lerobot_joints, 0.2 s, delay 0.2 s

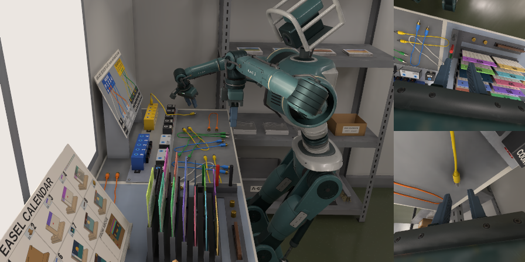R joints 81 57 -97 65 -107 96 -41, 461 -532 65, -30 -37 -88, 78 -63 0, 32. L joints 145 65 -118 129 120 -95 60, 309 254 300, 0 0 -100, 0 100 0, 32. Torso joints 384. Base. Camera 427 1469 807, 0 -91 -41, -100 -1 2
{"right_j1.pos": 80.7, "right_j2.pos": 56.7, "right_j3.pos": -96.8, "right_j4.pos": 64.8, "right_j5.pos": -107.1, "right_j6.pos": 96.1, "right_j7.pos": -41.2, "right_grip.pos": 29, "left_j1.pos": 144.8, "left_j2.pos": 64.9, "left_j3.pos": -118.1, "left_j4.pos": 128.9, "left_j5.pos": 120.4, "left_j6.pos": -94.6, "left_j7.pos": 59.6, "left_grip.pos": 29, "t1.pos": 384.4, "forward.pos": 0.0, "left.pos": 0.0, "turn_left.pos": 0.0}

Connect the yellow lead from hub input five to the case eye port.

{"right_j1.pos": 79.3, "right_j2.pos": 55.2, "right_j3.pos": -96.4, "right_j4.pos": 61.4, "right_j5.pos": -105.9, "right_j6.pos": 95.5, "right_j7.pos": -39.7, "right_grip.pos": 29, "left_j1.pos": 144.8, "left_j2.pos": 64.9, "left_j3.pos": -118.1, "left_j4.pos": 128.9, "left_j5.pos": 120.4, "left_j6.pos": -94.6, "left_j7.pos": 59.6, "left_grip.pos": 29, "t1.pos": 384.4, "forward.pos": -0.1, "left.pos": 0.0, "turn_left.pos": 0.0}
